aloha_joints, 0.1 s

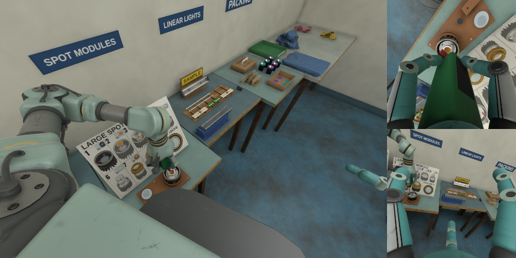R joints 16 29 31 132 -105 102 -131, 385 -220 485, 43 90 -8, 87 -44 -22, 142, tips 0 -82 147, 71 41 147, -71 41 147. L joints 65 61 -88 136 99 -102 71, 320 263 192, 0 0 -100, -81 59 0, 41, tips 0 27 145, 23 -12 146, -29 -15 146. Torso joints 486. Base. Head 25 50. Camera 93 32 758, 58 27 -77, 42 -91 0
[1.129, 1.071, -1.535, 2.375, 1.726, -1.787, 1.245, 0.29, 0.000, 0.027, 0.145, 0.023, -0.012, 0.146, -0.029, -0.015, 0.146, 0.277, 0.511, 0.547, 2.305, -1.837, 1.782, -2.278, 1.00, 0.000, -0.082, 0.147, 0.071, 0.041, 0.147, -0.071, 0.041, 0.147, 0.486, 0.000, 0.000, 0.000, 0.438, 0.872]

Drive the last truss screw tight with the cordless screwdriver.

[1.118, 1.071, -1.537, 2.371, 1.712, -1.781, 1.240, 0.18, 0.002, 0.004, 0.134, -0.003, 0.004, 0.131, -0.004, 0.002, 0.133, 0.279, 0.511, 0.545, 2.305, -1.838, 1.782, -2.277, 1.00, 0.000, -0.082, 0.147, 0.071, 0.041, 0.147, -0.071, 0.041, 0.147, 0.486, 0.000, 0.000, 0.000, 0.437, 0.872]
